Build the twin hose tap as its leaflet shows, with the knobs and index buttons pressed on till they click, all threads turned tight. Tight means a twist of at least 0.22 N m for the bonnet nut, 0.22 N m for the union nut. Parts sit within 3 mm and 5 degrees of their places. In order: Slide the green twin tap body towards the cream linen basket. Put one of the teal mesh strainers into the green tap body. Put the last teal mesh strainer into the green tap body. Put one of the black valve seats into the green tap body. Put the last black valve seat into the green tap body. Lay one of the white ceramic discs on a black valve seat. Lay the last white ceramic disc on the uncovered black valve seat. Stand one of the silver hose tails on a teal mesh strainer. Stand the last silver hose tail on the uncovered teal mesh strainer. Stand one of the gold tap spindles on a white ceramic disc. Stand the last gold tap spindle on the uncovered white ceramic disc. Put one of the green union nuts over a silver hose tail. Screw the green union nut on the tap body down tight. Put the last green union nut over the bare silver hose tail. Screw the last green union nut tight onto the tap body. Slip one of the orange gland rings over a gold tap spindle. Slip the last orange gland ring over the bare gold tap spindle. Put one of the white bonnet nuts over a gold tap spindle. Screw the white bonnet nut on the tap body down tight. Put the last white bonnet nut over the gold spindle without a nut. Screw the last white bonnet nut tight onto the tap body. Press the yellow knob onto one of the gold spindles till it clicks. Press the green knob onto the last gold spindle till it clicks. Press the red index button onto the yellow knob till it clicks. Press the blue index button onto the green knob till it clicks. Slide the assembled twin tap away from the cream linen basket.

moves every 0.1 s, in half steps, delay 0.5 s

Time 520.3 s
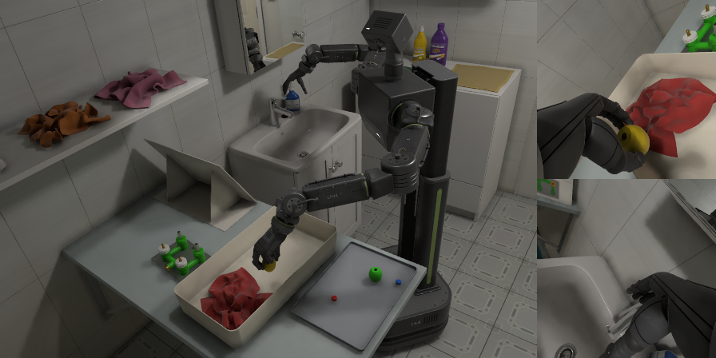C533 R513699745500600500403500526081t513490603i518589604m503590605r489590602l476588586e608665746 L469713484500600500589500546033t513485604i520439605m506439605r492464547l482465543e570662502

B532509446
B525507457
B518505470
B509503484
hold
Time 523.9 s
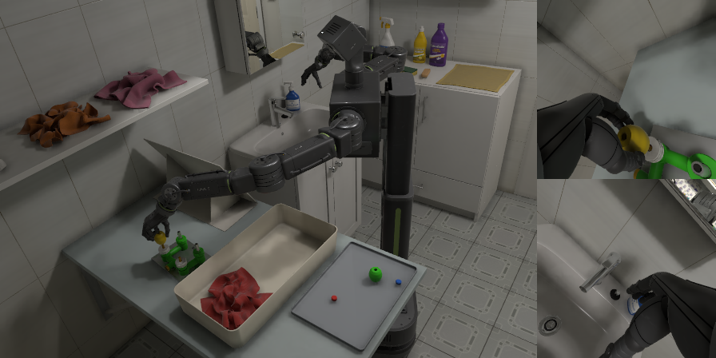C533 R532699761500600500420500560081t513490603i518589604m503590605r489590602l476588586e622665724 L384722533500600500599500511033t513484604i520439605m505439605r492464547l482465543e480667526

L503512499
L501514498
L503512499
L502512501
L502512501
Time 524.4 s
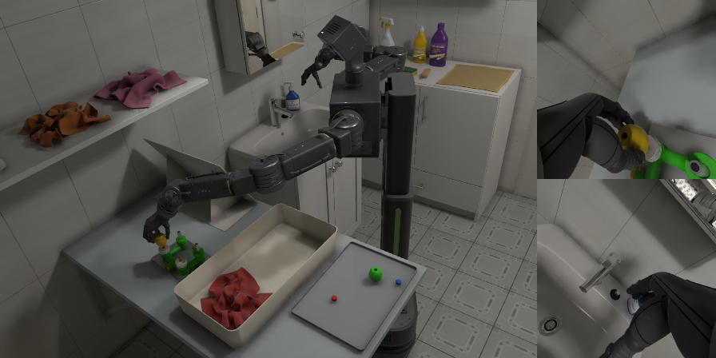C533 R532699761500600500420500560081t513490603i518589604m503590605r489590602l476588586e622665724 L384724533500600500599500511032t513484605i521439605m505439605r492464547l482465543e480668526

L502512501
L503516499
L503518499
L501522498
L501524498
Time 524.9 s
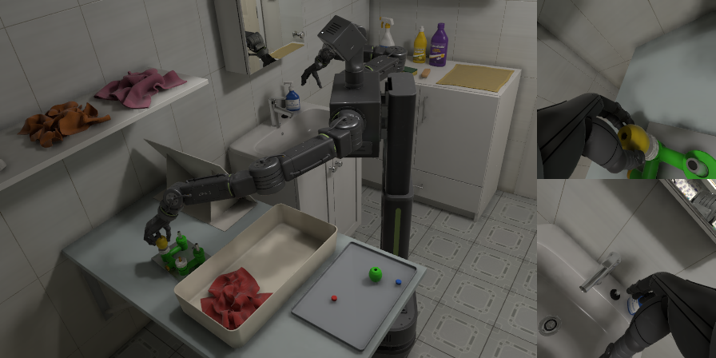C533 R532699761500600500420500560081t513490603i518589604m503590605r489590602l476588586e622665724 L384727533500600500599500511032t513484605i521440605m505439605r492464547l482465543e480670526

L501524498
L501524498
hold
L501524498
hold
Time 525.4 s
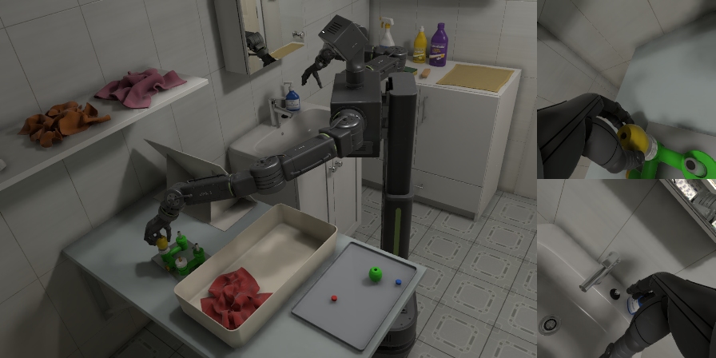C533 R533699761500600500420500560081t513490603i518589604m503590605r489590602l476588586e622665724 L384728533500600500599500511032t513484605i521439605m505439605r492464547l482465543e480670527

hold
L497504497500500500500
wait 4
L499502497
hold
hold
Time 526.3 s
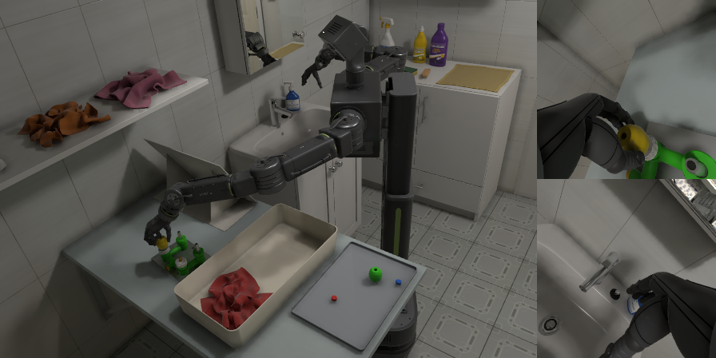C533 R533699761500600500420500560081t513490603i518589604m503590605r489590602l476588586e622665724 L384727533499600500599501511032t513484604i521440605m505439605r492464547l482465543e480670527

hold
Lt502476493i498511497m500511497
Lt500491498i499504499m500504499
Lt500501500i500499500m500499500
L501502498
Lt500501500i500498500m500498500
Lt500501500i500497500m500497500
Lt500504500i500495500m500495500r500500501l500500501
Lt500507500i500491500m500491500r500500503l500500502
Lm500494500r500501503l500501502
Lt500502500m500496500r500501505l501502504
L502496501i499499500l500501503
